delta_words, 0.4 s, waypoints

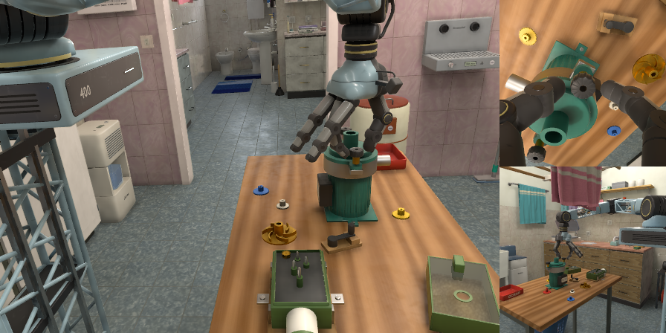R 202 291 757, 0 100 0, -92 0 -38, 39, tips 0 -32 176, 30 125 157, 0 30 178, -30 125 156. Base. Camera 488, -3 39 92, 100 7 0

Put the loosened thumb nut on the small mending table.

R down 1 cw 37 close 3t500501500i500500500m500498500r500500500 B500500500
